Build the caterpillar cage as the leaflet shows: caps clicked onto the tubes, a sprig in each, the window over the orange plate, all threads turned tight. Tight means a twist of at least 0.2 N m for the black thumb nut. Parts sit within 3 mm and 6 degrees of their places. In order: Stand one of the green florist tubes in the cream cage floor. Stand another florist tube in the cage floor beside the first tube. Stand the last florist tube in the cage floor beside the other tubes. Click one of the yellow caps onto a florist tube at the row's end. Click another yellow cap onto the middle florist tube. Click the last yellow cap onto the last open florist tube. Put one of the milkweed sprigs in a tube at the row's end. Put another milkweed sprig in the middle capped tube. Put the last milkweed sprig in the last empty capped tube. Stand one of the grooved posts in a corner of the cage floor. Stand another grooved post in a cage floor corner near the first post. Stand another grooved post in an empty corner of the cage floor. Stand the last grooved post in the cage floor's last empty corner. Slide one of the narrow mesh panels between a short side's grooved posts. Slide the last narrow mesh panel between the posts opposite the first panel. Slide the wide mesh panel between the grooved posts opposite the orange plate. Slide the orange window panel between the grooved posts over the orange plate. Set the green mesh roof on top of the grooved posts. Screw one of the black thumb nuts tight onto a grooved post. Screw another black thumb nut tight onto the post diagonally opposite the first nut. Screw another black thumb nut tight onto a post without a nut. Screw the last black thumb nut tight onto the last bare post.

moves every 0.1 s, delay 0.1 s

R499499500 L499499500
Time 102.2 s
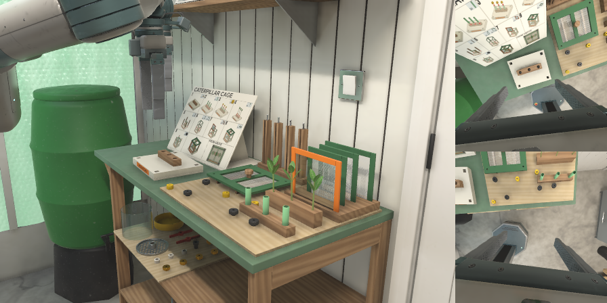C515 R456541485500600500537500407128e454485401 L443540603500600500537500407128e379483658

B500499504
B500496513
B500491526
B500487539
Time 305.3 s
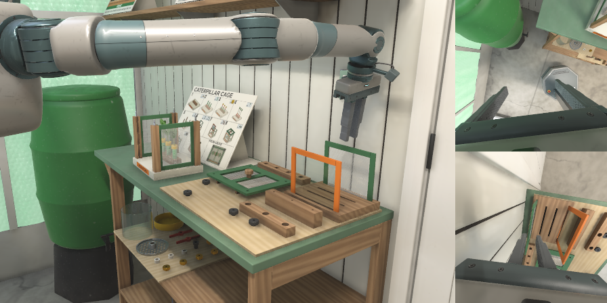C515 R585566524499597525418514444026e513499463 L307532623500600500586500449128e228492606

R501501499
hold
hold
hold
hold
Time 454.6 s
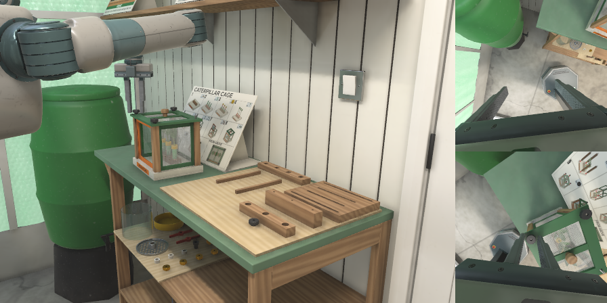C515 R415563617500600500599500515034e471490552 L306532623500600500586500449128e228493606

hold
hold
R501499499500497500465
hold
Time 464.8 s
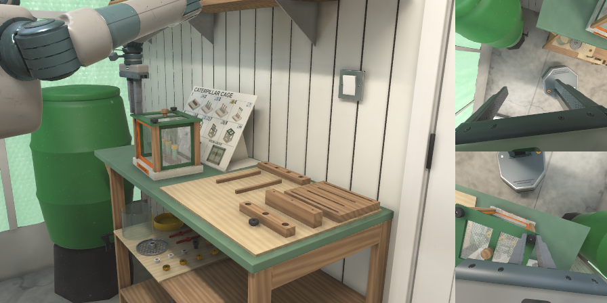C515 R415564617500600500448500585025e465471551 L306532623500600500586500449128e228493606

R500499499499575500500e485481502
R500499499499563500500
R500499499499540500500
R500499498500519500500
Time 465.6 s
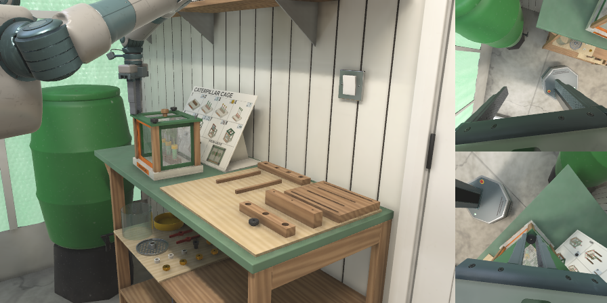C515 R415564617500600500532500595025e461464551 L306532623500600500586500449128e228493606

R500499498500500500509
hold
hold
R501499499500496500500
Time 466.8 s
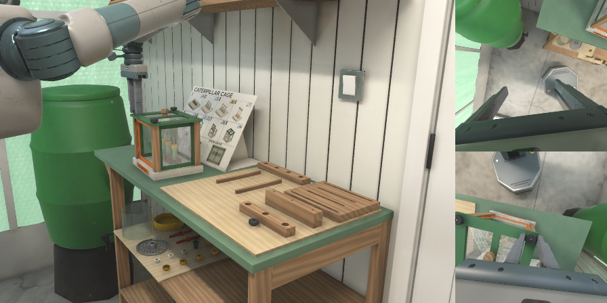C515 R415564617500600500424500565034e466474551 L306532623500600500586500449128e228493606

R500499498500427500500
R500499498500427500500e503513502
R501499499500427500500
R501499499500427500500
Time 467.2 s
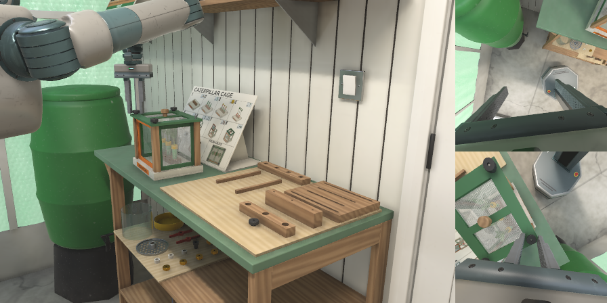C515 R415564616500600500401500489034e468478552 L306532623500600500586500449128e228493606

R501499499500427500500
R500499498500427500500
R500499498500427501500
R500499498500427501500e502513502
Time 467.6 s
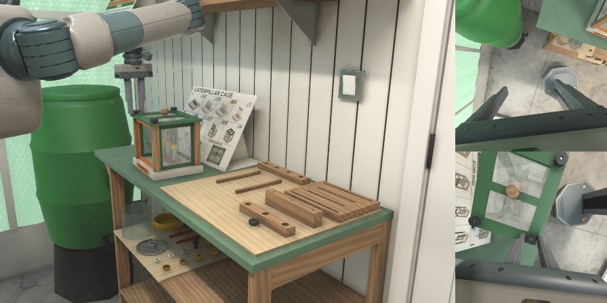C515 R415563617500600500440500420034e469482552 L306532623500600500586500449128e228493606

R500500498500427500500
R501499499500426500500
R500500498500426500500
R500499498500427500500
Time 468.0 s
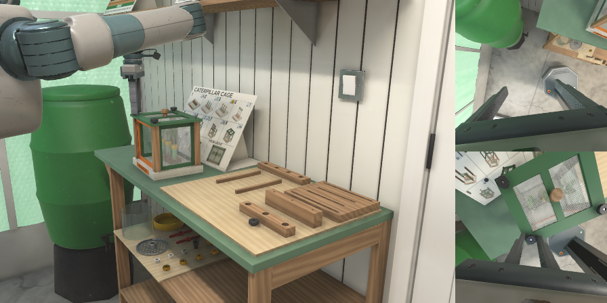C515 R415564617500600500517500402034e470486552 L306532623500600500586500449128e228493606

R500499498500427500500e500507501
R500499499500427500500
R500499499500427500500
R500499499500431500500
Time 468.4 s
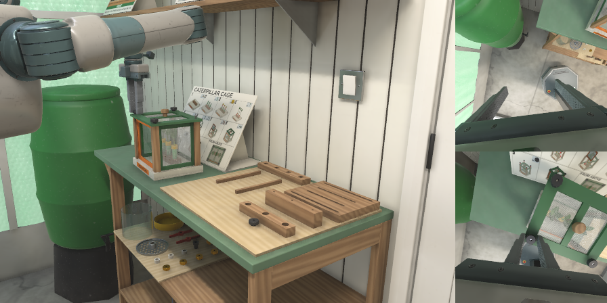C515 R415563617500600500584500445034e471488552 L306532623500600500586500449128e228493606

R501499498500449500500
hold
hold
R500499498500497500466
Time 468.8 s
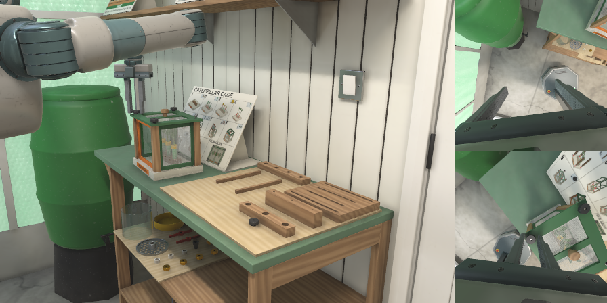C515 R415563617500600500599500486034e471490552 L306532623500600500586500449128e228493606

hold
hold
hold
R500499499500504500500
R500500499500523500500
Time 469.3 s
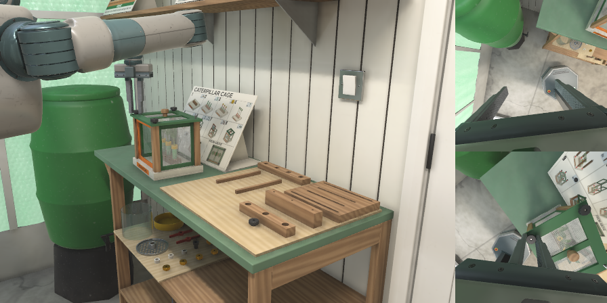C515 R415563616500600500599500487024e471490552 L306532623500600500586500449128e228493606

R500500499500546500500
R500500498501564500500e498492500
R500500498501571500500
R500500498501573500500
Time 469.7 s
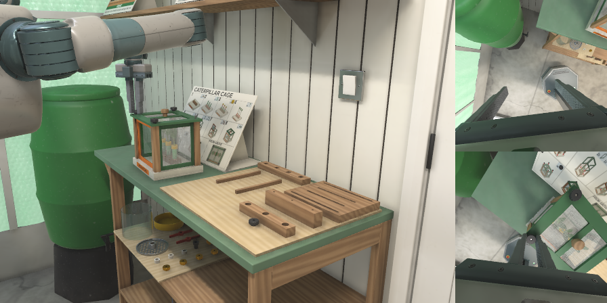C515 R415563616500600500582500442024e471488552 L306532623500600500586500449128e228493606

R501500499500574500500
R501500499500575500500
R501500499500575500500
R501500499500575500500e497490500
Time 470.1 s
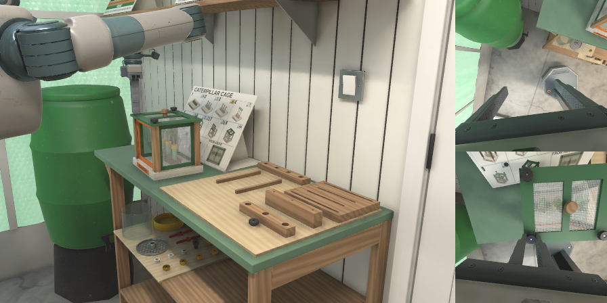C515 R415564616500600499513499401024e470486552 L306532623500600500586500449128e228493606

R501500499500574500500
R501500499500574500500
R501500498500574499500
R501500498500575499500
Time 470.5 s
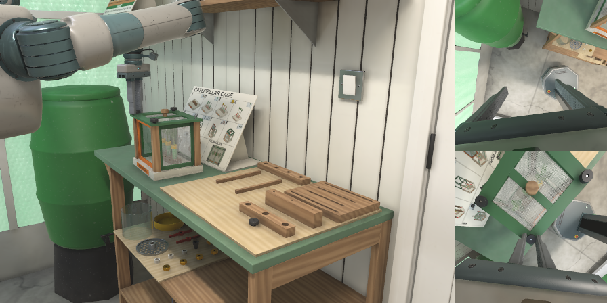C515 R415564617499600499435499424024e469482552 L306532623500600500586500449128e228493606

R501500498500575499500
R501500498500574499500e493486501
R501500498500574499500
R501500498500574499500
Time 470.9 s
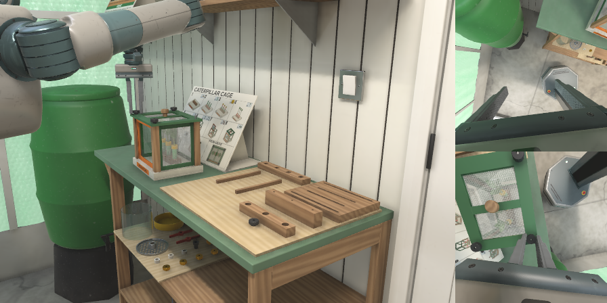C515 R415564617499600500400499496024e468478552 L306532623500600500586500449128e228493606

R501500498500575499500
R500500498500575499500
R500500498499573500500
R500500498499564500500
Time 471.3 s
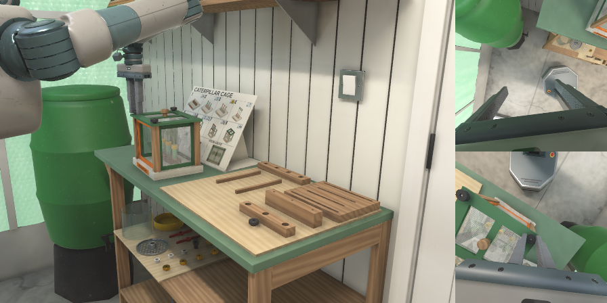C515 R415564617500600500430500571024e466473551 L306532623500600500586500449128e228493606

R500500498499553500500e490487502
R501500498500545500500
R501499498500540500500
R501499498500529500500
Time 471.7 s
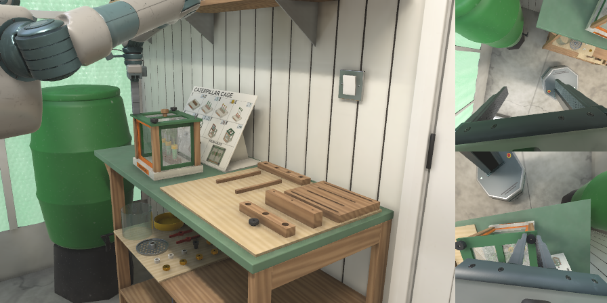C515 R415564617500600500482500598024e464468551 L306532623500600500586500449128e228493606

hold
hold
hold
hold
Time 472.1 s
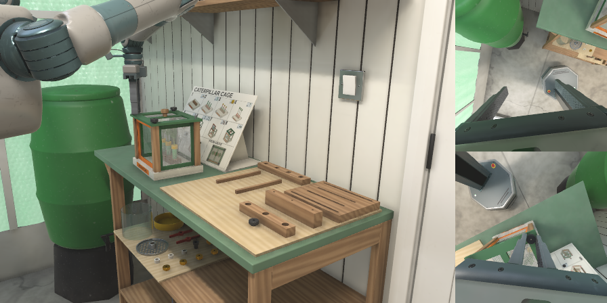C515 R415564616500600500501500600024e463467551 L306532623500600500586500449128e228493606

R500499499500502500520
hold
hold
hold
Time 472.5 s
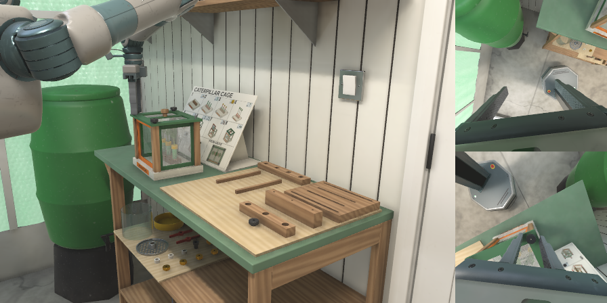C515 R415564617500600500503500600044e463467551 L306532623500600500586500449128e228493606

R500499498
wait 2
R501489498
R503479496500499500500
R509472488500498500500
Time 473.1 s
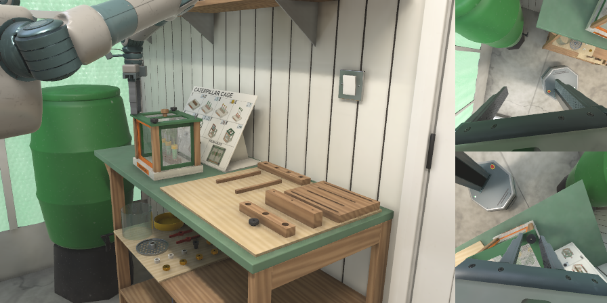C515 R415561616500600500503500600044e463466551 L306532623500600500586500449128e228493606

R517473478499497500500
R528479464499495500500
R537487452499494500500
R544494444499492500500
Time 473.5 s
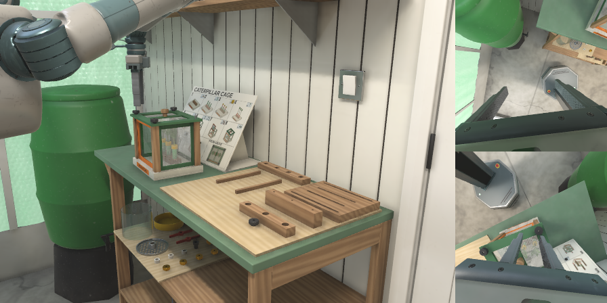C515 R422554608500600500498500600044e471461542 L306532623500600500586500449128e228493606

R546501440499492499500
R547505439499492499500
R546508439499492499500
R546510439499492500500
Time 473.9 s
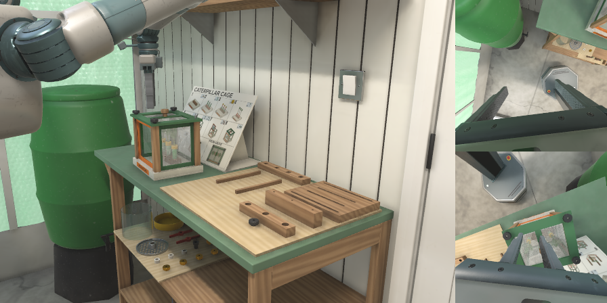C515 R437555589501600500489501599044e486460524 L306532623500600500586500449128e228493606

R546511439499492500500e538509441
R546514439499492500500e536512439
R545515439499492500500e533514437
R545517439499492500500e531519435
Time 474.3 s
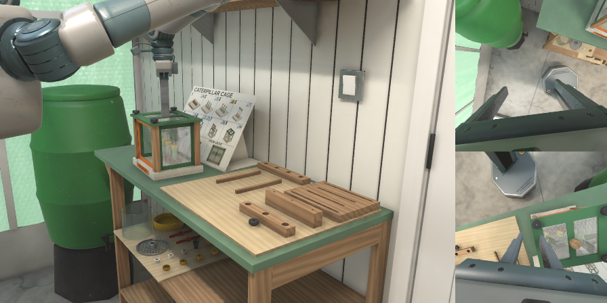C515 R452559570500600499480501598044e499464504 L306532623500600500586500449128e228493606

R545518440500492500500e528522431
R544520440500492500500e527533428
R543522440500492500500e524541426
R542524440500493500500
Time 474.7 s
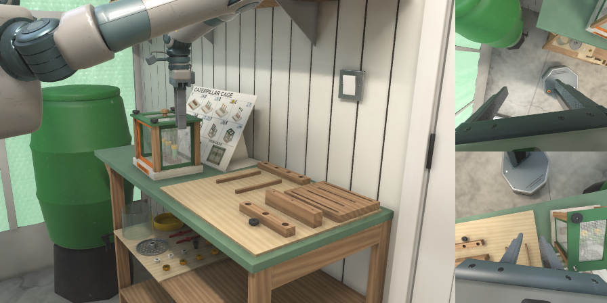C515 R467566551500600500471500596044e508473480 L306532623500600500586500449128e228493606

R542525441500493499500e512545426
R542526441499493499500e507546423
R542526442499492499500e500543426
R541527442500492500500
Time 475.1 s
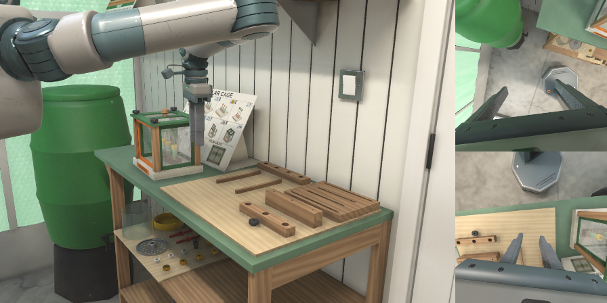C515 R481574532500600500463500593044e511488455 L306532623500600500586500449128e228493606

R540528442500493500500
R540528441500493500500
R541528441500493499500
R541528441500493499500
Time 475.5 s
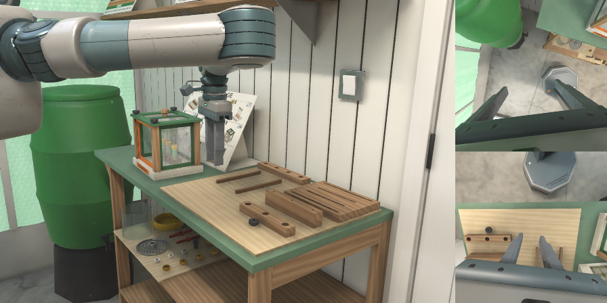C515 R494583514500600500455500590044e506501430 L306531622500600500586500449128e228493606

R541527442500493499500
R540527442499493500500
R539526444499493500500
R535526449499494500500
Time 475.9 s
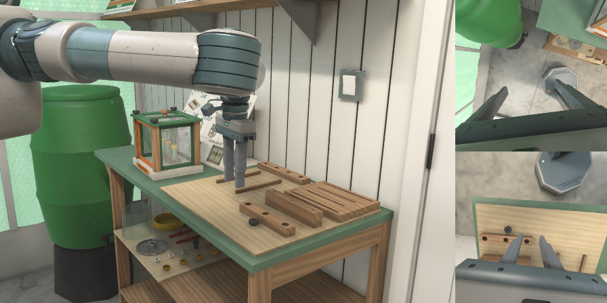C515 R507592495499600500448499586044e497510412 L306531622500600500586500449128e228493606

R530525457500495499500
R522524468
R514522478500498499500
R507516488
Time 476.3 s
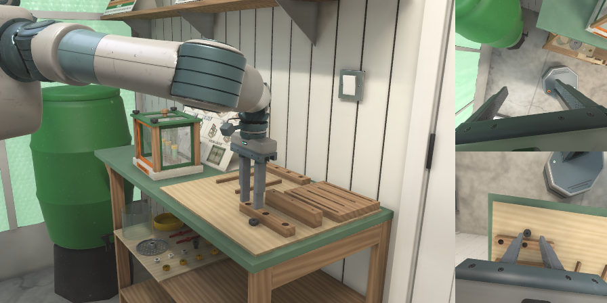C515 R516601484499600500445499583044e492512404 L306531622500600500586500449128e228493606

hold
hold
hold
hold
hold
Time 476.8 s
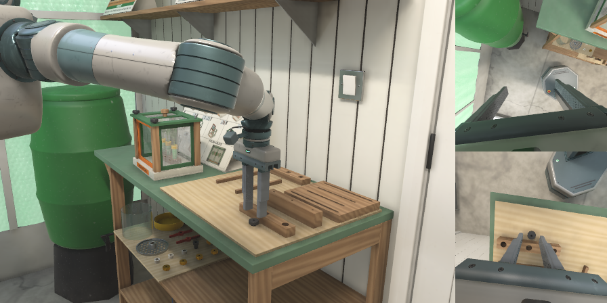C515 R517603482500600500444500583044e492512404 L306532622500600500586500449128e228493606

hold
R498499500
R498499501
hold
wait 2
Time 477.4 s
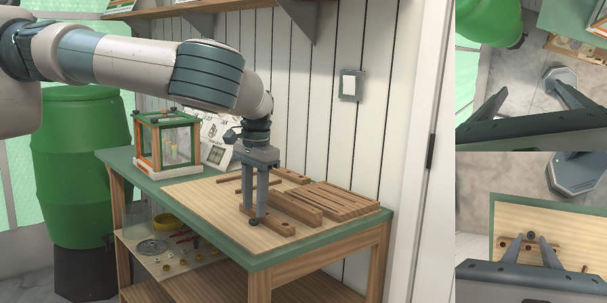C515 R516603483500600500444500583044e492512404 L306532623500600500586500449128e228493606

hold
R499507499
R499515499e505494506
R499521499e508490510
R500521499
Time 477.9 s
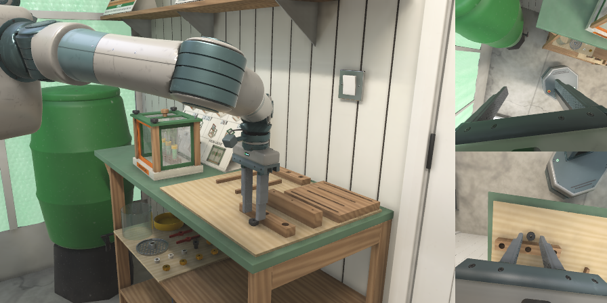C515 R516607483500600500444500583044e493511406 L306531623500600500586500449128e228493606

R500515499
R499508499
hold
R499500499500500500460
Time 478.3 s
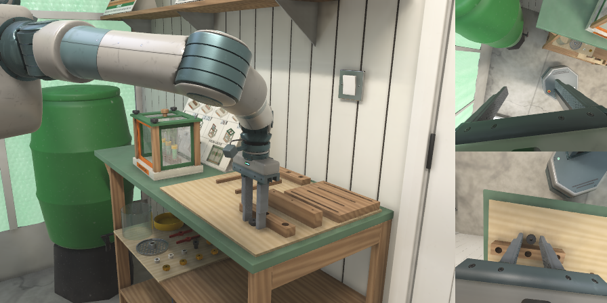C515 R516611482500600500444500583044e494510407 L307532623500600500586500449128e228493606

R499499500500500500460
R499499500500500500466
hold
hold
hold
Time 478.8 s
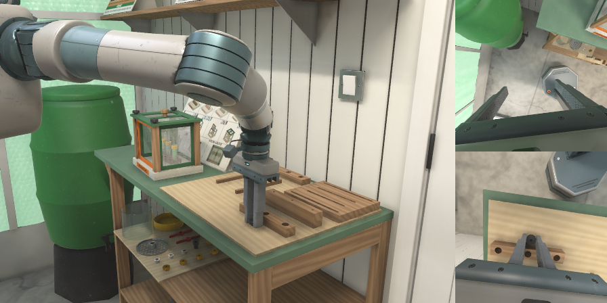C515 R516611483500600500444500583024e494510408 L306532623500600500586500449128e228493606

R499489499
R499478500500499500500
R498467504500495500500
R495462511500488500500
R490463523500477500500
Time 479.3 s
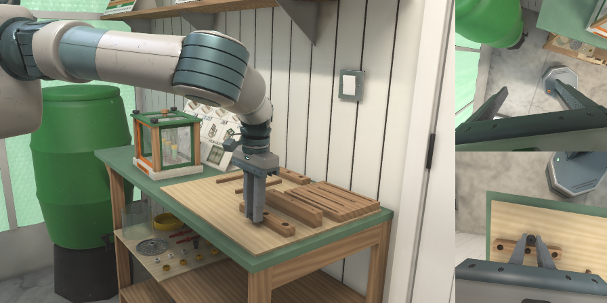C515 R516604483500600500442500582024e493510406 L306531622500600500586500449128e228493606

R485467535500465500500
R482472545500457500500
R480475550500453500500
R480477552500451500500
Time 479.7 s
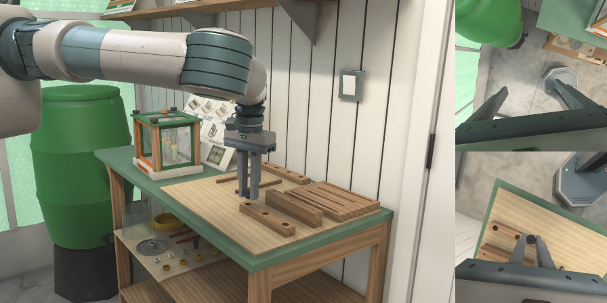C515 R512594494500600500416500554024e499507414 L306532623500600500586500449128e228493606

R479477552500450500500
R478477552500450500500
R478476553501450500500e521484553 Le502500501
R478476554501451500500e519481556
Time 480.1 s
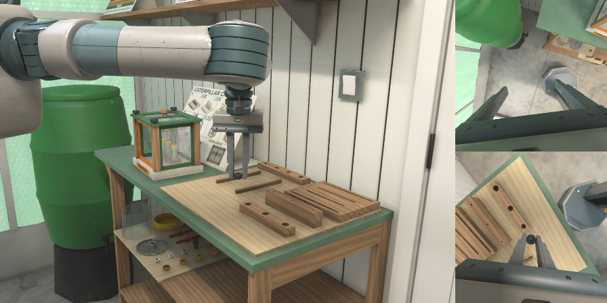C515 R505587511501600500400501502024e506503430 L306532623500600500586500449128e228493606

R479476555500451500500
R479476555500451500500
R479476555500450500500
R478476555500450500500
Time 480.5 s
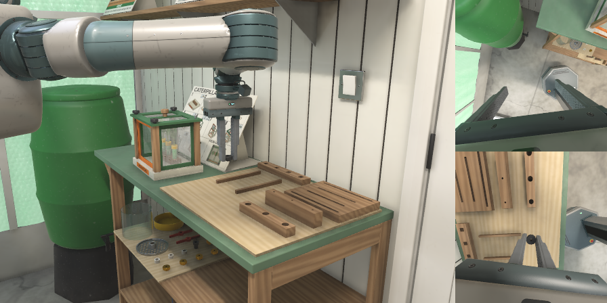C515 R498579529501600500414500449024e511497449 L306532623500600500586500449128e228493606

R478476555501450500500e505480560
R478477554500450500500
R479477555501450500500
R479478554500450500500
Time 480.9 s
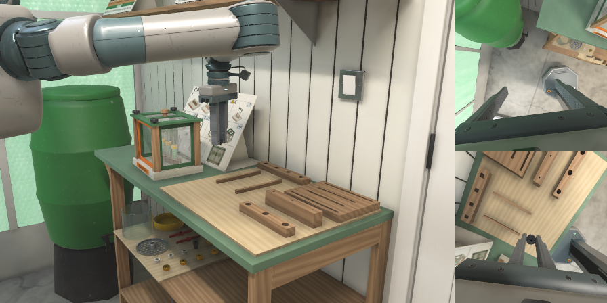C515 R492572547501600500455500411024e512491468 L306532623500600500586500449128e228493606

R479479554500450500500
R479480554500450500500e491486560
R479479554500450500500e488486560
R479478554500451500500e486486557
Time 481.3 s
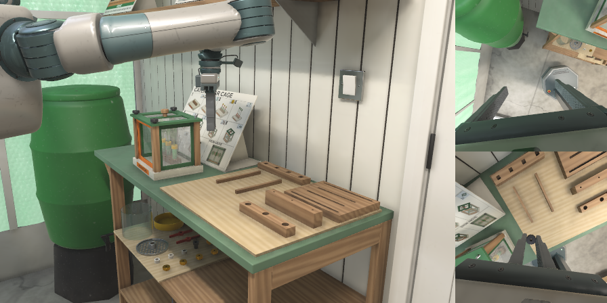C515 R485565565500600500509500400024e510486487 L306532623500600500586500449128e228493606

R479477554501451501500e484490556
R479477553501451501500e482492555
R480479551501452500500e481493552
R482482545501457500500
